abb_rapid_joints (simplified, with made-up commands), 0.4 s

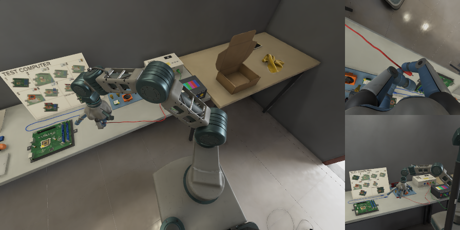R joints 24 -83 42 69 -8 61 -18, 461 384 125, 1 14 -99, 11 98 14, 74, tips 0 28 121, 10 0 154, 0 121 140, -10 0 154. Torso joints 571. Base. Camera 9 143 732, 54 -16 -82, -28 -96 0
MoveAbsJ [24.4,-82.5,42.4,68.7,-7.7,61.4,-18.5], v10, fine, tool0;
g_MoveTo 73.8;
Set_thumb [0.0,28.0,121.0];
Set_index [10.0,0.0,154.1];
Set_middle [0.0,120.8,140.4];
Set_ring [-10.1,0.0,154.3];
Set_torso [571.5];
Set_base [0.0,0.0,0.0];

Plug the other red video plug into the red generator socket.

MoveAbsJ [32.6,-88.5,37.5,76.9,-6.1,56.7,-15.6], v150, fine, tool0;
g_MoveTo 74.3;
Set_index [-5.8,0.0,144.2];
Set_middle [0.0,120.5,140.6];
Set_ring [5.2,0.0,145.3];
